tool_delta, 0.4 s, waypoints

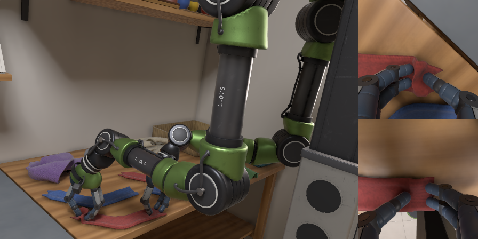R -9 515 917, 0 100 0, 67 0 74, 22, tips 0 -20 145, 12 19 146, -12 18 146. L -210 517 844, 0 100 0, -99 0 14, 14, tips 0 15 143, 12 -16 145, -12 -16 145. Base. Camera 533, 3 23 97, 99 -13 0

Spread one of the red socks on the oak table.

R500500504500500500478t500513496i500489497m500489497 L500500502500500500486t500492498i500508498m500508498 B501500500
